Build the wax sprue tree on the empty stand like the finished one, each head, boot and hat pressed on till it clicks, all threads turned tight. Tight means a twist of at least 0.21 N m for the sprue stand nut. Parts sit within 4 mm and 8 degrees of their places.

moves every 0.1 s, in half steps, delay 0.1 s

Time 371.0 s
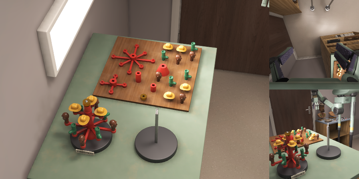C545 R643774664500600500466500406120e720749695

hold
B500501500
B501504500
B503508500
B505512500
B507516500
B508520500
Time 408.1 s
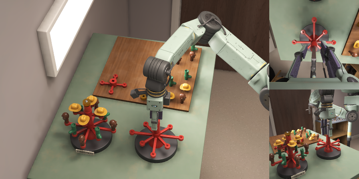C545 R512789504500600500515500599042e561747578

R440442552
R435456572
R437476586
R442492594
R444506598
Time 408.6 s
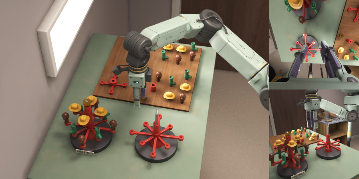C545 R496779523500600499515501599042e562746578

R450516596
R452524598502502500500
R456530596
R458536597
R460540597
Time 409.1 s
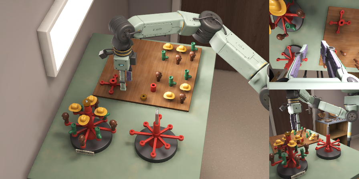C545 R484786549501600499515501599042e563751582

R462542595
R465546593
R467552591
R469558589
R473556573
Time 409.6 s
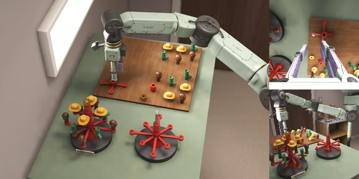C545 R475798573501600499515501599042e561759584

R480552553
R489538532
R496518512
hold
hold
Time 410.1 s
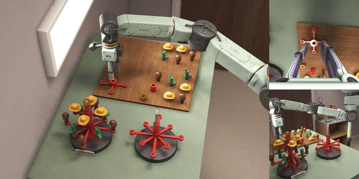C545 R472806581500600500515500599042e560763585

R500514500500502500500
R498528500
R498540500
R498544498
R500538500
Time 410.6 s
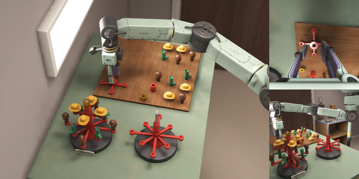C545 R471814581500600500516500599042e560767586

R500526500
R500514500
hold
hold
hold
R500498500502500500460
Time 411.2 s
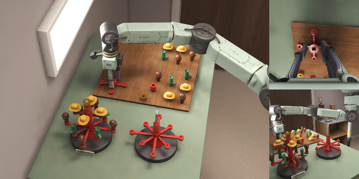C545 R471818581500600500516500599042e561768587

R500498500502500500460
R500500498500500500460
hold
hold
hold
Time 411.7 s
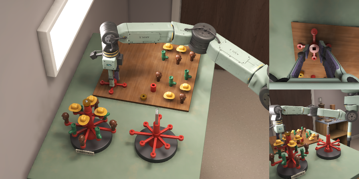C545 R471817581500600500516500599028e561768587

hold
hold
R502488498
R504464492
R513440476
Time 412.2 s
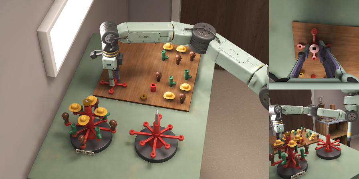C545 R472814580500600500516500599028e561767587

R526428453
R536424435
R543426426
R543430422
R545430418e510470496
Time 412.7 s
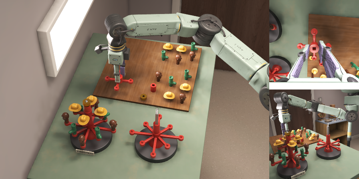C545 R481795564500600501516499599028e565756588

R545436420
R547438418
R545440418498498498500
R547442414
R547444410
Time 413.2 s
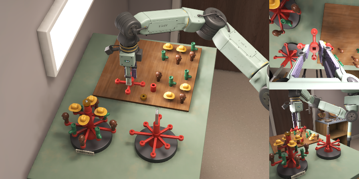C545 R493778542500600500515500599028e567747585

R547448412
R549452410500498500500
R551454408
R552462406
R552470406
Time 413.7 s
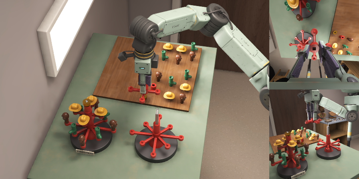C545 R507766518500600501515499599028e566738577

R547486416
R537500431
R524506457
R511504480
hold
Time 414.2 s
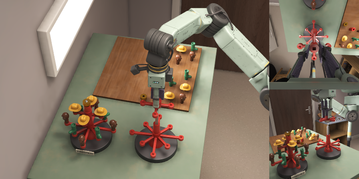C545 R515765503500600501515499599028e565735571

hold
hold
R500514500
R500530500
R498536500
R498536502
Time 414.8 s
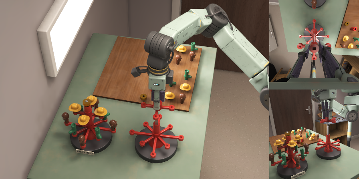C545 R515769502500600500515500599028e564737573

R500534500
R500530500
R500518500
R500508500
hold
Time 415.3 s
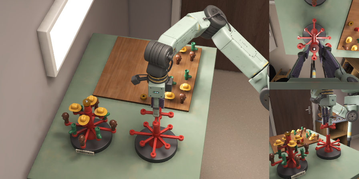C545 R515776503500600500515500599028e564739574

hold
R500516500
R500534500
R500548500
R500548500
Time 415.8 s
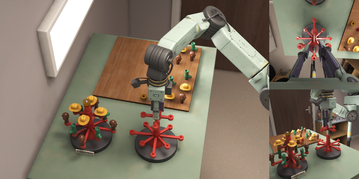C545 R515782503500600500515500599028e563741576

R500538500
R500524500
R500512500
hold
hold
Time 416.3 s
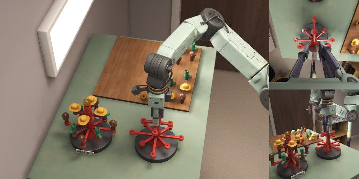C545 R515788503500600500515500599028e563744577

R500502500500500500511
hold
hold
hold
hold
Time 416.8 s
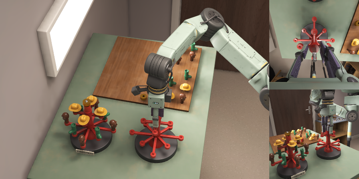C545 R515788503500600500515500599039e563744577

hold
R492488504
R480468507
R469458529e498496496
R460462561
R463478593
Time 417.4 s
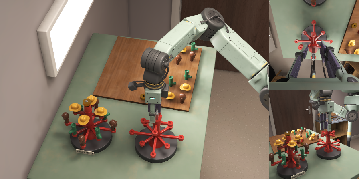C545 R510782507500600500514500599039e563743577

R478500605500502500500
R492516612
R502526612
R510532606502502500500
R514538605
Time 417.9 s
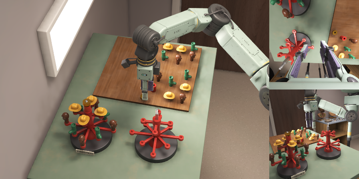C545 R506784535500600500516500599039e575748592

R516544605500502500500
R516548601500502500500
R518552597
R521554595500502500500e552542542
R519556583
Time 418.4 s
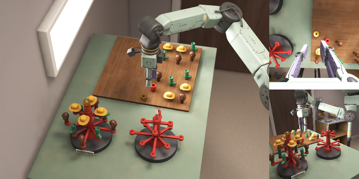C545 R511796562500600500517500599039e590758606

R514552559e537512519
R509538532e528488507
R506516512
R502504502
hold
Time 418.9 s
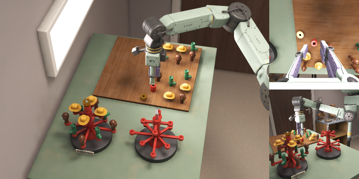C545 R514806573500600500518500598039e596759609

hold
R500514500
R500530500
R500542500
R500542500
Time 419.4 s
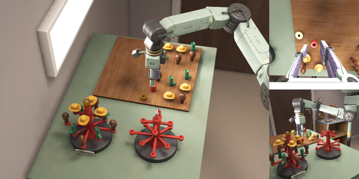C545 R514811573500600500518500598039e596762609

R500534500
R502526500
R500514500
hold
hold
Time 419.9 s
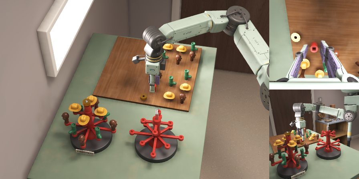C545 R514817573500600500518500598039e596764610

hold
R500500500502500500461
hold
hold
hold
hold
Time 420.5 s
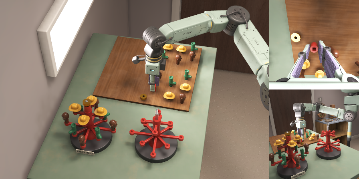C545 R514817573500600501518499598023e596764610

hold
hold
hold
R500488498
R500466494
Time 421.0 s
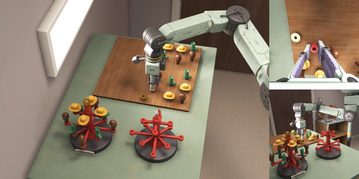C545 R514816573500600501518499598022e596764610

R501442478
R502426454
R500422436
R501422426500498498500
R501426422
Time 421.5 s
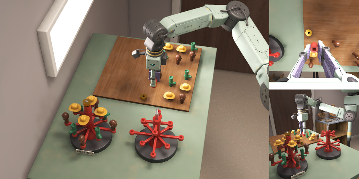C545 R514798560500600501518499598022e591753604

R501430418498498500500
R501432416498498500500
R501434414498496500500
R501438414
R501440412500498500500
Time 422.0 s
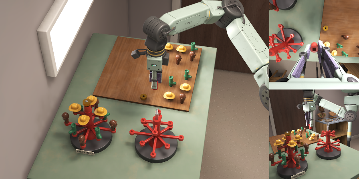C545 R514780538500600500515500599022e582742594

R501442408500498500500e456470446
R501446406500498500500e444492448
R501454406e444494444
R502460402500498500500
R501470410
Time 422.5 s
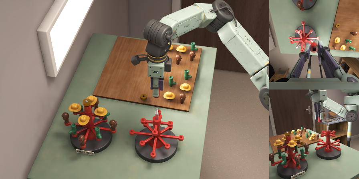C545 R515767513500600500513499599022e569736578

R501484428e472490455
R500496454e475506473
hold
R500500496
R500500500498500500500
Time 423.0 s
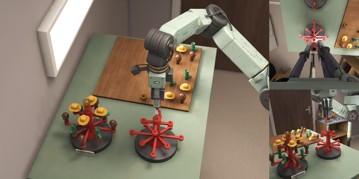C545 R515764503500600500513500599022e564735571

hold
R500510502
R502524502
R500534502502498502500
R500536500
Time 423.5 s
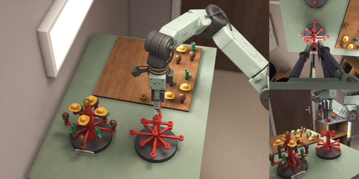C545 R515769503499600500513500599022e564737573

R500534498500500500500
R500534500
R500528500
hold
R500502500
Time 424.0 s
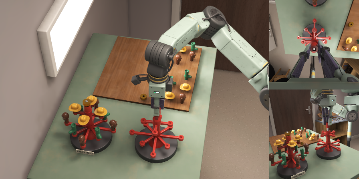C545 R515776503499600500513500599022e563740575

hold
hold
R500514500
R500526500
R500528500
R500520500
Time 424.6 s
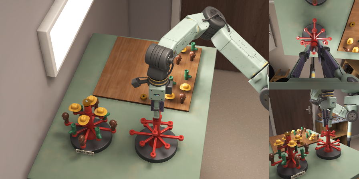C545 R515780503499600500513500599022e563742576

hold
R500502500
hold
hold
R500502500500500500518
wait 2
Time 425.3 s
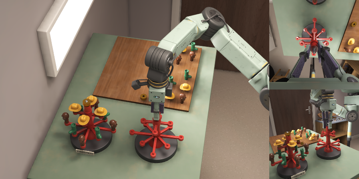C545 R515781503499600500513500599026e563742576

hold
hold
hold
R500486502
R500460504500496500500
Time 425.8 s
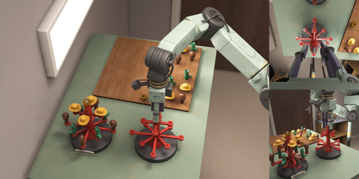C545 R515781503499600500513500599040e563742576

R495440522500480500500
R490434554500452500500
R483456581500426500500
R481496593500412500500
R480530595502404500500e518544553
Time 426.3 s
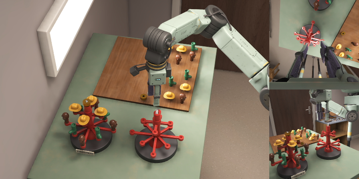C545 R512768515499600499473500596040e566745581

R483546589502404500500e532524549
R485550583502404500500e534522545
R485556583502400500500e534524543
R485564582500400498500e538518541
R485568582500402500500e533528539
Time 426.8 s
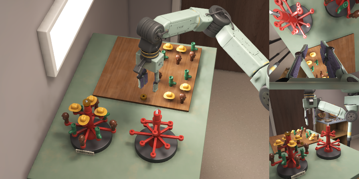C545 R508781538500600500408500540040e574751594

R485576583500406500500e533532537
R483586583502410500500e531538535
R485582572502428500500e525542531
R490570550500454502500
R495546528500476500500
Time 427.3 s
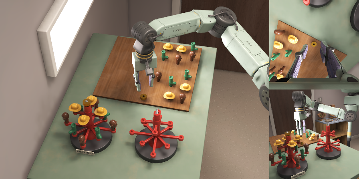C545 R504802559500600500406500467040e581762602

R498520510
hold
hold
hold
R500518500
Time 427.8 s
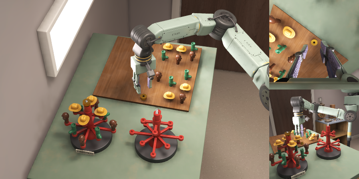C545 R504806561501600500408500461040e581764603

R500536500500498502500
R500550502
R500550500500500500500
R500542500
R500532498
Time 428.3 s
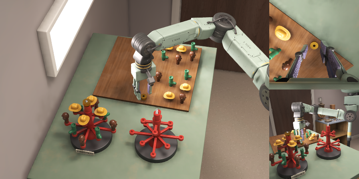C545 R504817561500600500408500460040e582769604

R500518500
hold
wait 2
R500500500500500500460
hold
hold
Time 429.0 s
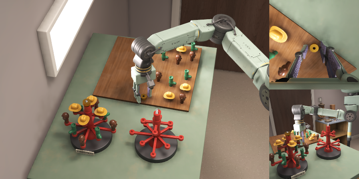C545 R504820561500600500408500460038e582770605

hold
hold
hold
hold
hold
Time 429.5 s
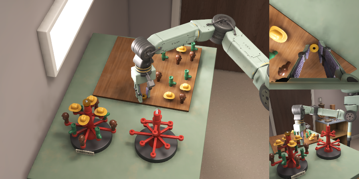C545 R504820561500600500408500460026e582770605

R502486498500498500500
R502462494500494500500
R505434478500478500500
R508412454500450500500e489438478
R512406436502426500500e485432471
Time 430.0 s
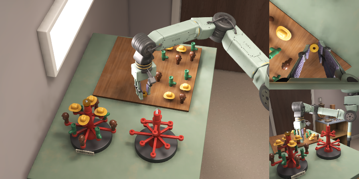C545 R504810558500600500414500450025e581763602

R513410428500412500500e475454469
R513422428500406498500e469474469
R513426430500404498500
R515432428500404500500e473466465
R515436428500406500500e477458461
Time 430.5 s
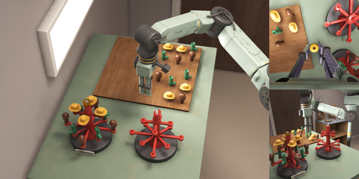C545 R508788539500600500478500402025e573753593

R515436424500406500500e470468457
R515438417500406498500e460482452
R517440407500408498500
R520446399500418500500
R520460405500438500500
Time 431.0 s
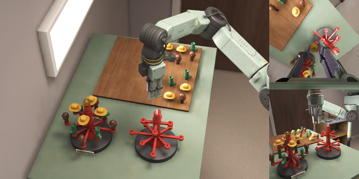C545 R512771517500600501559500419025e563746579

R517478421500462500500
R510492448498484500500
hold
R500500496
hold
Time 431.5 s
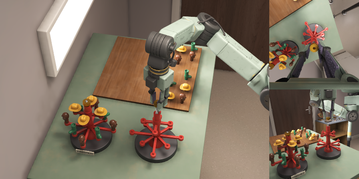C545 R515767502500600500577500436025e558745572

hold
R500514502
R500526502502500500500
R500528502
R500522500
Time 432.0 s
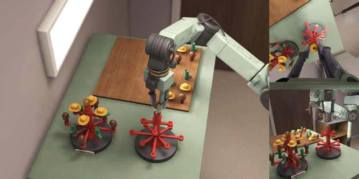C545 R515771503500600501577501436025e558747573

R500512500
R500508500
hold
hold
R500506500
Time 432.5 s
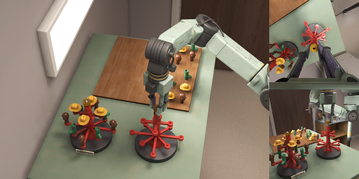C545 R515773503500600501577501436025e558748573

R500512500
R500512500
R500510500500508500500
R502506500500544500500
R502502500500582500500e520470505
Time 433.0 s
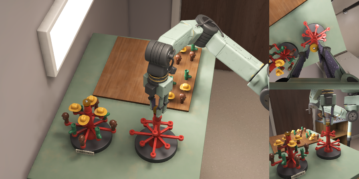C545 R515775503500600501568501427025e558748574

R502502498500602500500
R500502498500608500500
R500502498500608500500
R500502498500606500500e512484500
R500502498500608500500e502500502
